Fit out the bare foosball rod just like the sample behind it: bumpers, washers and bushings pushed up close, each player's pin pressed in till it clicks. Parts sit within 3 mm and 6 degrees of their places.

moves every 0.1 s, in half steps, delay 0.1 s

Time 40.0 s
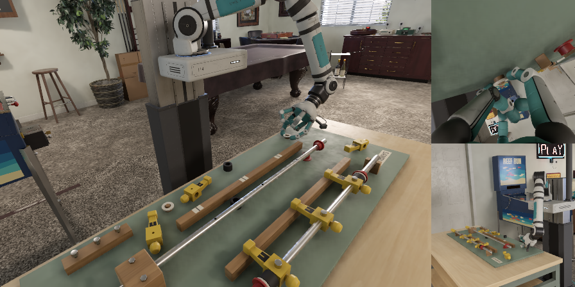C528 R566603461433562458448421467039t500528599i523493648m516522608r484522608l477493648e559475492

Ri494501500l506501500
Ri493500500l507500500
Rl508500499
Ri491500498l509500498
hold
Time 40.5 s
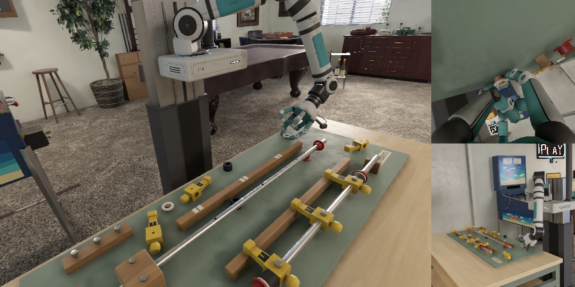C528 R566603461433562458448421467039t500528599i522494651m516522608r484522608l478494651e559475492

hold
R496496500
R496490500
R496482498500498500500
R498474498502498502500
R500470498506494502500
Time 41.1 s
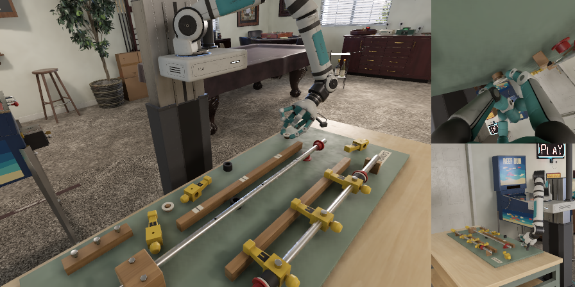C528 R566601461434562458448421467039t500528600i521492651m516522608r484522608l479493652e559473492

R502472498510492504500
R504476496514488507500
R506484494518482509500
R508490492522478511500
R508492492523476513500
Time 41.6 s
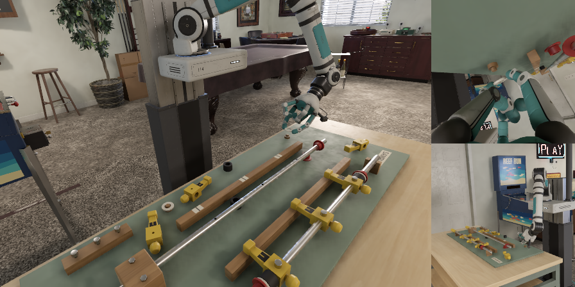C528 R568595460435563458458424451039t500528599i521493651m516522608r484522608l479493652e557468492

R510494490525476513500
R510496490525476513500
R510496492526476511500
R510496492526474511500
R510496492526474511500
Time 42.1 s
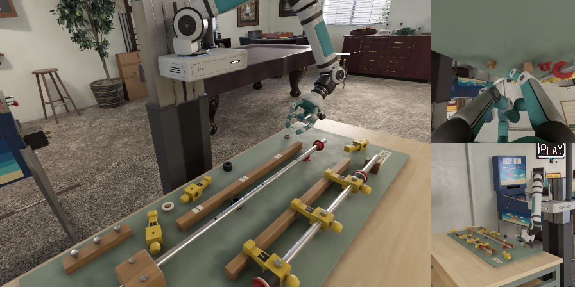C528 R572594458436565458480434427039t500528600i521493651m516522608r484522608l479493652e556468490

R508496492525474513500
R508494490523474513500
R510496490524474511500
R510496492524474511500
R510496492523474513500
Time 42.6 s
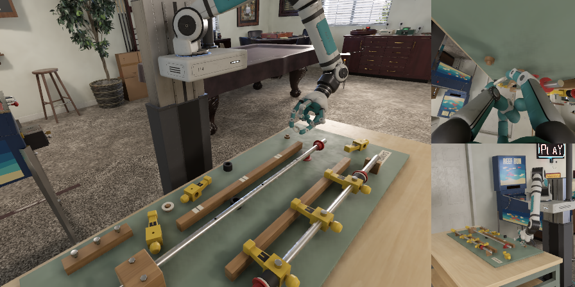C528 R575594456439567458507452413039t500528599i521493651m516522608r484522608l479493652e556467489

R510496492523474513500
R508496490523474513500
R510496490524474511500
R510496492524474511500
R510494492524474511500
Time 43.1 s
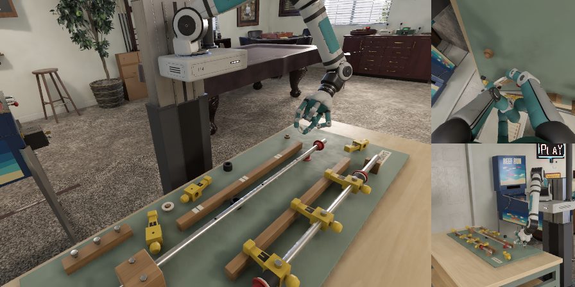C528 R578593453441569459533474409039t500528600i521493651m516522608r484522608l479493652e556467488

R508494492523472513500
R508496492523472513500
R508498492521472513500
R510496490522472511500
R510496490522472511500
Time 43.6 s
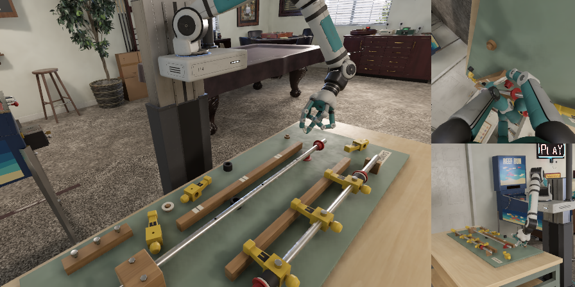C528 R582593451443571458558499418039t500528599i521493651m516522608r484522608l479493652e556467487

R510494492521472513500
R510496492521472513500
R508496492521472513500
R508496492522472511500
R510496492522472511500
